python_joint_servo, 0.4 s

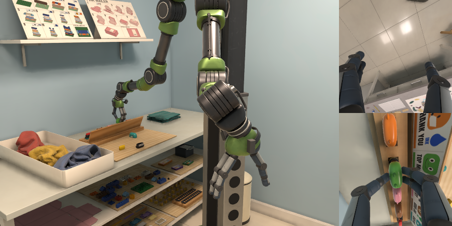R joints 68 17 62 9 -43 164, 293 -705 100, -3 5 -100, -55 83 6, 21, tips 0 -19 144, 12 19 146, -12 19 147. L joints 65 32 68 -39 -113 -76, 253 740 271, 0 0 -100, -100 0 0, 126, tips 0 75 145, 12 -74 147, -12 -74 147. Torso joints 815. Base. Camera 662 1355 632, -33 -92 -23, -94 34 -1
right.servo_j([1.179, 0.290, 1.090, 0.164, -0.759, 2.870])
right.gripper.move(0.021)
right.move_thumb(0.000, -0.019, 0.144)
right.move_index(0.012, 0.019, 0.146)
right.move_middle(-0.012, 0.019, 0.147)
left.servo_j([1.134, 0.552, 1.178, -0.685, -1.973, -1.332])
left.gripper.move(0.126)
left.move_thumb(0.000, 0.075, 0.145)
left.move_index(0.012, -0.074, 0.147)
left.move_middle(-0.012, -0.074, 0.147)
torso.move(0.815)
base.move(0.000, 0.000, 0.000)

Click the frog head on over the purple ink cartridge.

right.servo_j([1.178, 0.329, 0.933, 0.186, -0.639, 2.833])
right.gripper.move(0.006)
right.move_thumb(0.000, 0.009, 0.131)
right.move_index(0.012, -0.005, 0.135)
right.move_middle(-0.012, -0.007, 0.136)
